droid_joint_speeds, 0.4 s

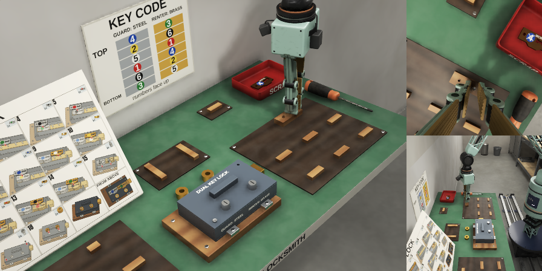R joints 17 41 108 0 31 -5, 737 -214 42, 0 0 -100, -20 -98 0, 17. Torso joints 89. Base. Camera 619 887 750, 26 -77 -59, -96 -26 -8

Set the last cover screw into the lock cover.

[0.00, 0.00, 0.00, 0.00, 0.00, 0.00, 1.00, 0.000, 0.000, 0.000, 0.000]
